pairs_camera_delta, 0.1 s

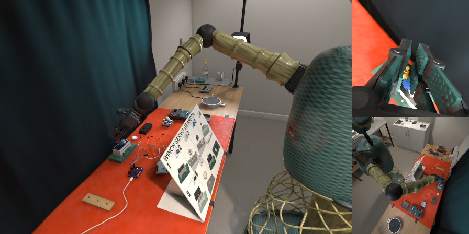R -303 89 1005, -68 70 20, -24 -47 85, 11. Base. Camera 701, -5 -87 -50

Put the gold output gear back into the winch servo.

position x=-1 y=+3 z=+1 grip=-10 | base forward=+0 left=+0 turn_left=+0.0
